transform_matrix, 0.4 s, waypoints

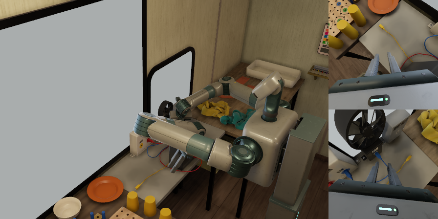R 663 -213 98, 35 -38 -85, -74 -68 0, 32. L 462 145 97, 29 41 -86, 81 -58 0, 32. Base. Camera -282 1315 1336, 48 -70 -53, -81 -58 3
right matrix: 0.576 -0.736 0.355 0.663 -0.629 -0.677 -0.382 -0.213 0.522 -0.003 -0.853 0.098; gripper: 0.032
left matrix: 0.503 0.813 0.294 0.462 0.700 -0.583 0.412 0.145 0.506 -0.002 -0.862 0.097; gripper: 0.032
base: 0.000 0.000 0.000

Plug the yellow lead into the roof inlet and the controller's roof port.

right matrix: 0.206 -0.971 0.124 0.615 -0.824 -0.240 -0.513 -0.329 0.527 0.004 -0.850 0.064
left matrix: 0.072 0.997 0.041 0.569 0.854 -0.083 0.514 0.255 0.515 -0.002 -0.857 0.064
